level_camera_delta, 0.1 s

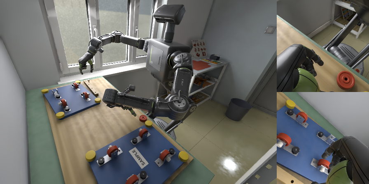R -356 389 874, 0 100 0, -73 0 -68, 35, tips 15 12 124, 15 81 125, 6 44 74, -10 40 66, -21 39 60. L 11 483 578, 57 82 1, 13 -8 -99, 40, tips 15 -9 125, 15 -85 125, 6 -43 74, -9 -40 66, -21 -39 59. Base. Camera 565, 4 52 85, 100 -8 0

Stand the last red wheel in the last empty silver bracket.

R500500500500500500499t500500500i500500500m500500500r500500500l500500500 L521509504506515494499t500499500i500500500m500500500r500500500l500500501 B500500500
